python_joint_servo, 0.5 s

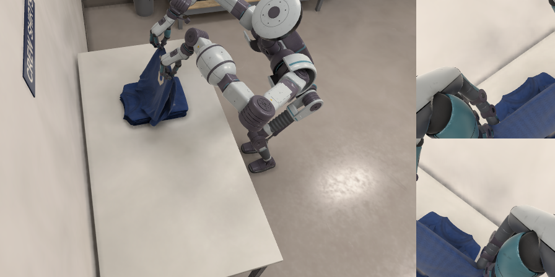R joints 151 52 -89 115 -97 83 -122, 702 -157 323, -1 0 -100, 99 11 -1, 0, tips 14 58 150, 29 64 154, 4 73 156. L joints 151 41 -90 114 80 -85 71, 700 54 321, 1 0 -100, -100 6 -1, 0, tips 23 -54 151, 38 -66 154, 6 -69 153. Torso joints 295. Base. Camera 931 1247 1509, -21 -54 -82, -96 28 6
right.servo_j([2.638, 0.915, -1.558, 2.016, -1.701, 1.441, -2.122])
right.gripper.move(0.000)
right.move_thumb(0.014, 0.058, 0.150)
right.move_index(0.029, 0.064, 0.154)
right.move_middle(0.004, 0.073, 0.156)
left.servo_j([2.643, 0.708, -1.564, 1.997, 1.393, -1.490, 1.247])
left.gripper.move(0.000)
left.move_thumb(0.023, -0.054, 0.151)
left.move_index(0.038, -0.066, 0.154)
left.move_middle(0.006, -0.069, 0.153)
torso.move(0.295)
base.move(0.000, 0.000, 0.000)

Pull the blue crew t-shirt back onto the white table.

right.servo_j([2.659, 0.860, -1.440, 1.930, -1.639, 1.559, -2.167])
right.move_thumb(0.026, 0.084, 0.137)
right.move_index(0.029, 0.044, 0.144)
right.move_middle(0.007, 0.058, 0.149)
left.servo_j([2.661, 0.693, -1.446, 1.919, 1.456, -1.596, 1.169])
left.move_thumb(0.026, -0.080, 0.138)
left.move_index(0.029, -0.047, 0.145)
left.move_middle(0.007, -0.060, 0.149)
